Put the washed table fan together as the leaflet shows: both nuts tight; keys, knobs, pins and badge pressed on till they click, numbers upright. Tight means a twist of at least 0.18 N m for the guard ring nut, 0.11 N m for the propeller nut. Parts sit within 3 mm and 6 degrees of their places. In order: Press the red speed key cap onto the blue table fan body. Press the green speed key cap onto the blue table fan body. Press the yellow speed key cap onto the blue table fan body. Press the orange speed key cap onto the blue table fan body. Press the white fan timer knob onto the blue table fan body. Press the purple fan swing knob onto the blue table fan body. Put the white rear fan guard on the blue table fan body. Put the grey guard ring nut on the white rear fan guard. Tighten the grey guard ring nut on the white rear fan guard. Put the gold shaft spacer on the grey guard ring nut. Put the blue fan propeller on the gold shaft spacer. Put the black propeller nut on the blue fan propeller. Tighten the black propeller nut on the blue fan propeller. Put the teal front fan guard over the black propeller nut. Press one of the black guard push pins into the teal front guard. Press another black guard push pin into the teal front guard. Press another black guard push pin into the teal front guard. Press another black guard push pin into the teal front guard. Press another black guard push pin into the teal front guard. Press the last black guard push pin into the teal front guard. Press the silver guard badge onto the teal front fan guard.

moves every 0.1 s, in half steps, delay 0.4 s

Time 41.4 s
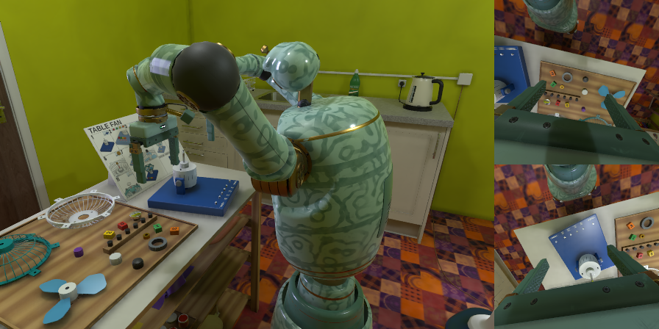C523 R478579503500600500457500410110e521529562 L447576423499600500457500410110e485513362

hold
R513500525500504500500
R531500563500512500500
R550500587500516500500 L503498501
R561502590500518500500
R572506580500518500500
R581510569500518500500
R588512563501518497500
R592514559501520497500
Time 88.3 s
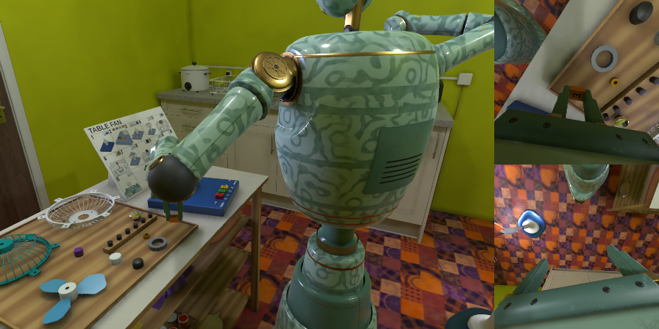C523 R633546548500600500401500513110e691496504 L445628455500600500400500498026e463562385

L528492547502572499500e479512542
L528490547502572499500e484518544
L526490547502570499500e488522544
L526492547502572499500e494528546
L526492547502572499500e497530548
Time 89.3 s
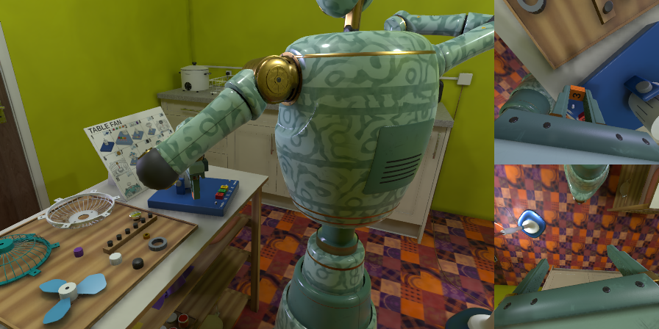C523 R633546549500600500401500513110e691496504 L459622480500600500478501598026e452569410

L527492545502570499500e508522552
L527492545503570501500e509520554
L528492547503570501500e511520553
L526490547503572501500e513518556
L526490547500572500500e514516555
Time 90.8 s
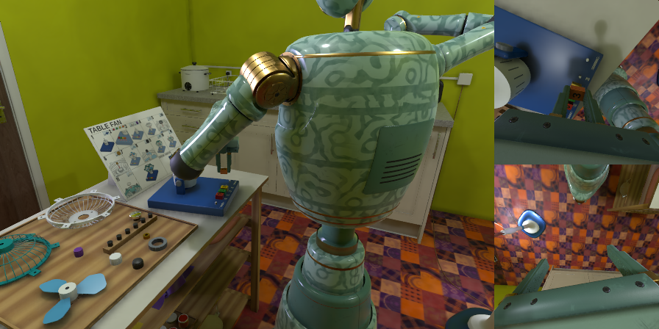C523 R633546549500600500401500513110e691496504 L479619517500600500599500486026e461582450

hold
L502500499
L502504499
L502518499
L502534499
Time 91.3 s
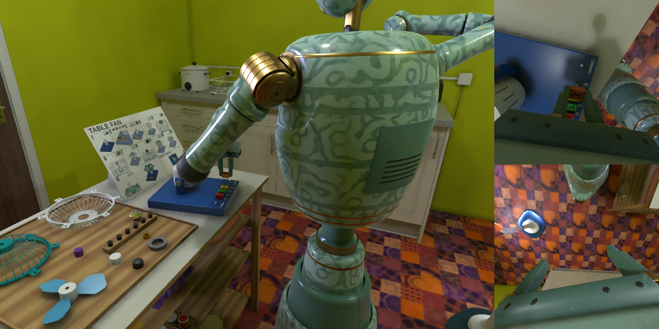C523 R633546549500600500401500513110e691496504 L480622518500600500598500478026e463584449

L501536497
L499530498
L500526500
L500524500
L500522500e515512495
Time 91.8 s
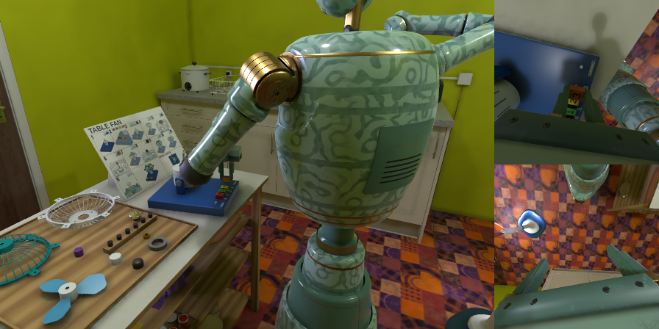C523 R633546549500600500401500513110e691496504 L481628518500600500598500478026e466587448

L500520500
L500518500
hold
hold
hold
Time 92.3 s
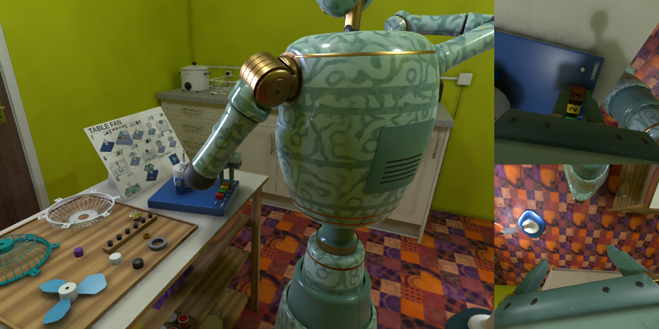C523 R633546548500600501401500513110e691496504 L481633517500600500598500478026e469588447

L500506500
L500496500
L500492500
hold
L501490502
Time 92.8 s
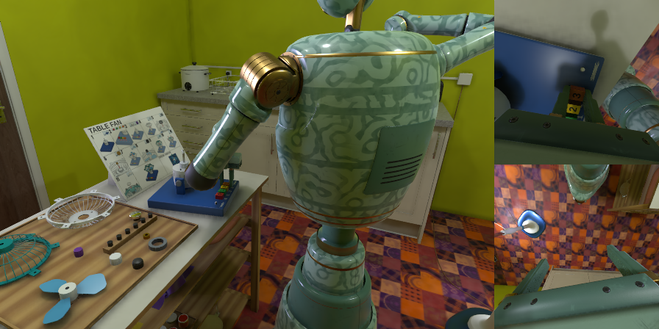C523 R634546548500600501401499513110e691496504 L481633517500600500598500478026e469589447

hold
L501492502
L500496500
hold
hold
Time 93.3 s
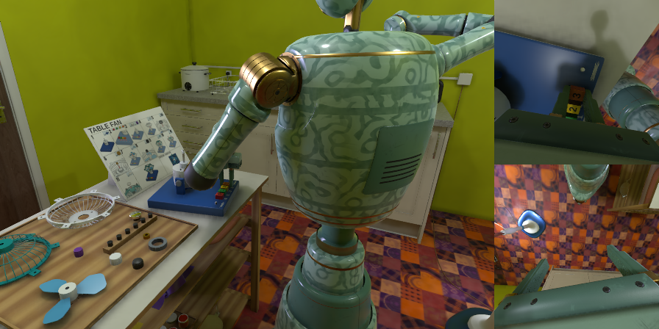C523 R633546549500600500401500513110e691496504 L481633518500600500598500478026e469589447

hold
L500496500500500500511
hold
L502498499
hold
L501490497
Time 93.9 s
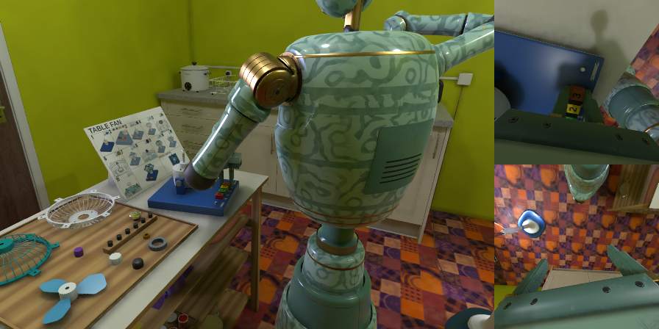C523 R633546549500600500401500513110e691496504 L480633518500600500598500478026e469589447

L499468498
L494450487500496500507
L486442467499488498500
L472452440499476498500e455472451
L460478415499466498500e463476418
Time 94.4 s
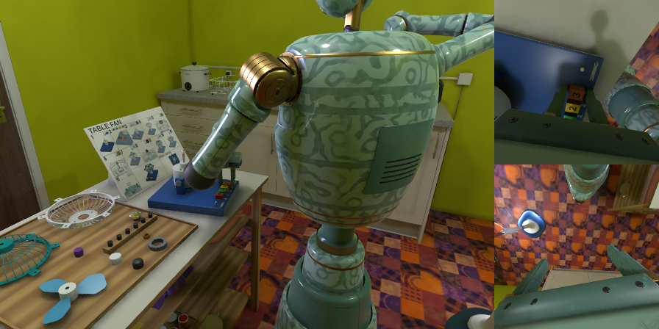C523 R633546549500600500401500513110e691496504 L481631518500600500598500478037e467587448

L453498401497460499500e470474396
L451504397497458499500e476468389
L451504397498458501500e481460386
L451504397498458501500e486450386
L451504397497458499500e493440387
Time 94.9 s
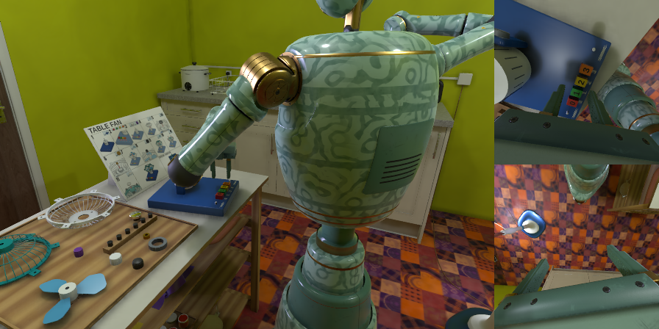C523 R633546549500600500401500513110e691496504 L475620506500600501600500494044e459582437

L446504397497456499500e502436392
L444504401498458501500e514440399
L440504407498458501500e530456411
L435504410498458501500e543474425
L429504412498458501500e550490439
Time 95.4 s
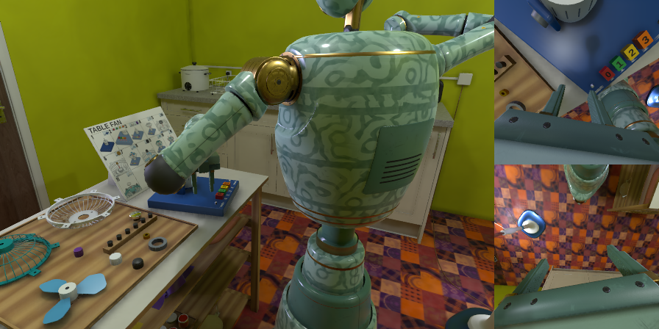C523 R633546549500600500401500513110e691496504 L462621479500600500595500532044e454570407

L423504413498458501500e549498451
L419504415498458501500e542500463
L419504415496458502500e532500475
L420504417496458502500e523502484
L421506419498458501500e515502490
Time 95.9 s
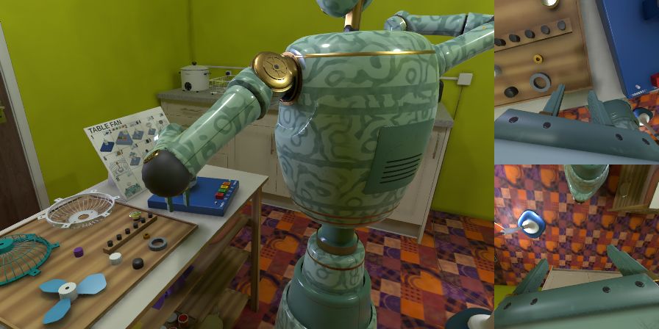C523 R633546549500600500401500513110e691496504 L444622453501600501573499568044e466561382

L421506419498458501500e509502496
L427512425498462501500e502506504
L439526437498468501500
L461534457498476501500
L484532481
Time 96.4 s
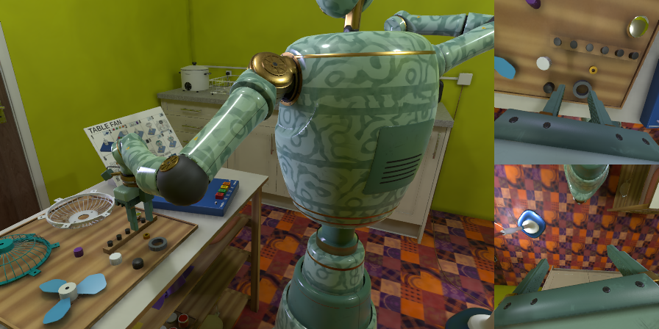C523 R633546549500600500401500513110e691496504 L425623433500600500545499589044e471561378

L497524495
hold
hold
hold
L503524501
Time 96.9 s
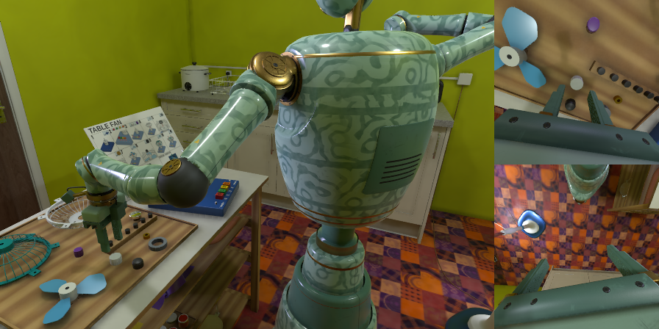C523 R633546549500600500401500513110e691496504 L411629420500600500522500598044e471563380

L504548503
L501550502
L500540500
L502522499
hold
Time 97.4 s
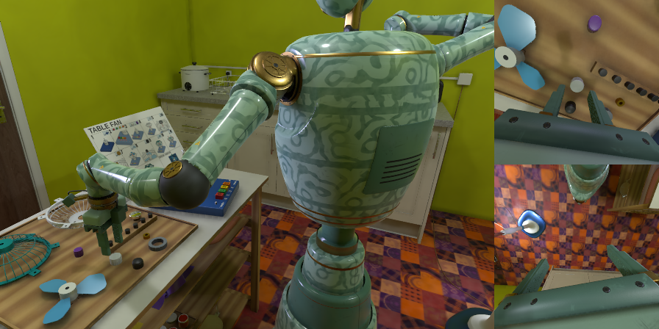C523 R633546549500600500401500513110e691496504 L412632420500600499522501598044e471564381

hold
L498500501500500500460
L498500501500500500460
L500500500500500500464
hold
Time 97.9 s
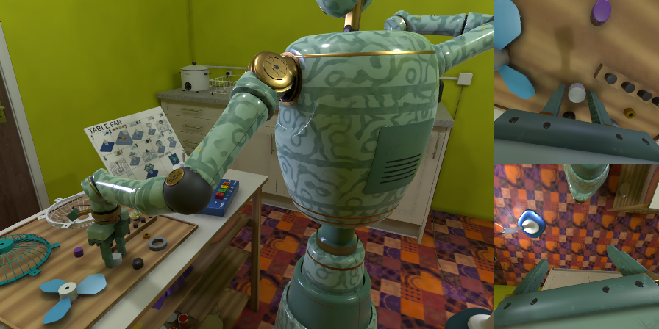C523 R633546549500600500401500513110e691496504 L412640420500600499522501598044e472568383

hold
hold
L500476500
L502450504
L513432512e499474480
L527428527
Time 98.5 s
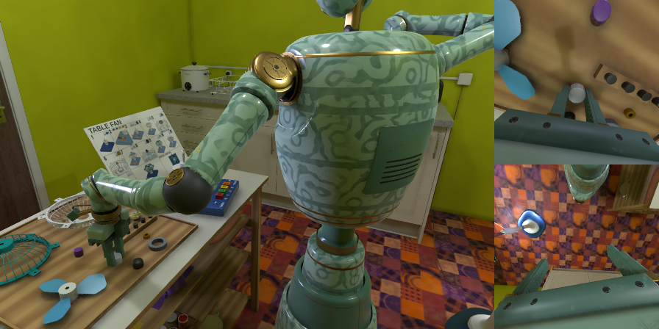C523 R633546549500600500401500513110e691496504 L412640420500600499522501598029e472568383

L547446548
L564472566
L573484575501500497500
L575486579
L575486579e479496513
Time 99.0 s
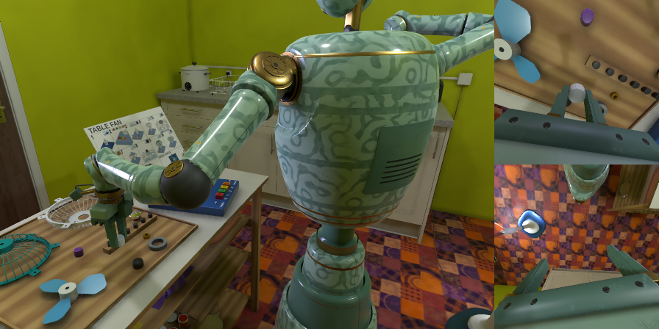C523 R633546548500600501401500513110e691496504 L415626424499600499522501598029e472563379

L575486579
L574484577
L575484579
L575486579e445488546
L574486577503500496500e444492557
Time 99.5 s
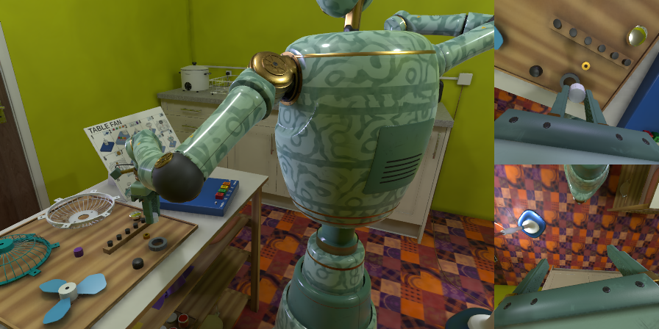C523 R633546549500600500401500513110e691496504 L434622444499600499522501598029e469560379

L574484577e445496568
L573484575e456514578
L572484576e476542586
L572486576e494562590
L562502565
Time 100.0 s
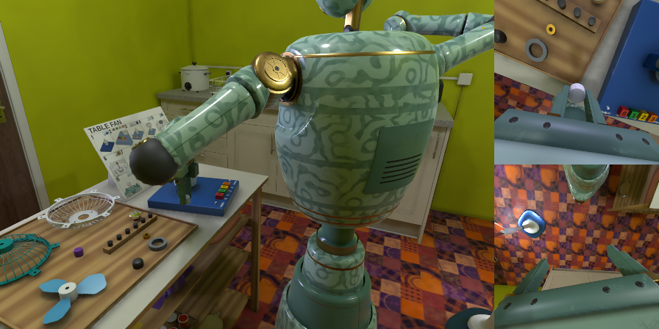C523 R633546549500600500401500513110e691496504 L454618464500600499522501598029e455556390

L547520550
L527526527
L509520509
L502512499
hold
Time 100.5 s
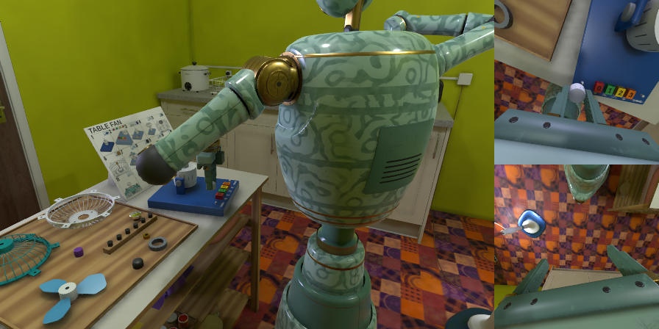C523 R633546549500600500401500513110e691496504 L472617483500600500522500598029e451570415

hold
hold
L496524502
L495548503
L496550502e530530492
L500536500
